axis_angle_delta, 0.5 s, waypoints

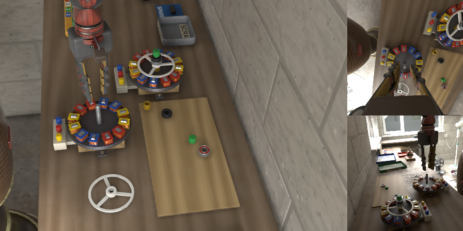R 433 -14 156, 0 0 -100, 99 16 0, 31. Camera 356 -916 984, 21 66 -72, 96 -26 4

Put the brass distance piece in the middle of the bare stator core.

position: 14.0 4.9 -8.7; rotation: 0.24 -0.08 -0.97 1.6
